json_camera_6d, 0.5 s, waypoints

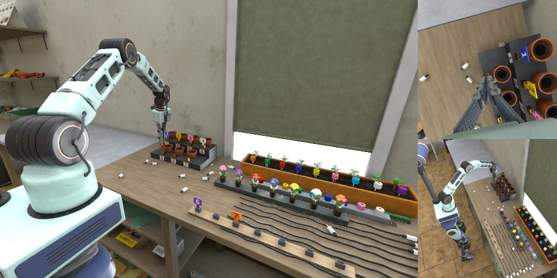R -268 5 1118, -10 89 45, 49 -35 80, 2. Base. Camera 516, -1 -94 -35
{"arm": {"position": [-0.268, 0.005, 1.118], "rotation": [-0.869, -0.298, 0.396, 0.485, -0.354, 0.800], "gripper": 0.002}, "base": [0.000, 0.000, 0.000]}

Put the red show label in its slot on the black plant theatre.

{"arm": {"position": [-0.267, 0.017, 1.122], "rotation": [-0.869, -0.298, 0.396, 0.486, -0.353, 0.800], "gripper": 0.000}, "base": [0.000, 0.000, 0.000]}
